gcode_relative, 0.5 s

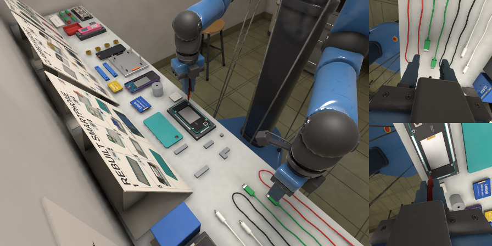R 342 -87 100, 0 0 -100, 98 -18 0, 13. L 396 332 102, 0 0 -100, 100 -1 0, 43. Base. Camera 693 349 605, -38 -50 -78, -78 63 -2

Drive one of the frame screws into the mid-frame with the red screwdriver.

T1 G91 G1 X-0.6 Y0.5 Z-1.0 A0.1 B0.1 C57.3 S0.1
